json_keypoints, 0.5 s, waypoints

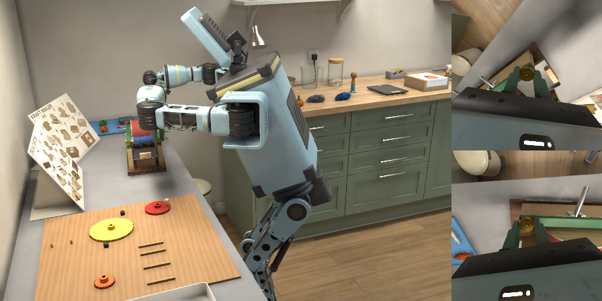R 613 -374 966, 0 0 -100, -63 77 0, 28. L 482 -83 965, 1 0 -100, 44 90 0, 29. Base. Camera -216 1682 1620, 20 -91 -36, -98 -21 -4
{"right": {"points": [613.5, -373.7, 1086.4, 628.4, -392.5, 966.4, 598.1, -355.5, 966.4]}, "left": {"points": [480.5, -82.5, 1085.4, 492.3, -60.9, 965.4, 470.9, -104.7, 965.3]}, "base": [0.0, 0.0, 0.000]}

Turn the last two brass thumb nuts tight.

{"right": {"points": [613.6, -373.5, 1086.4, 631.9, -397.8, 966.4, 594.8, -349.9, 966.4]}, "left": {"points": [480.7, -82.4, 1085.4, 495.3, -55.5, 965.5, 468.1, -109.8, 965.4]}}
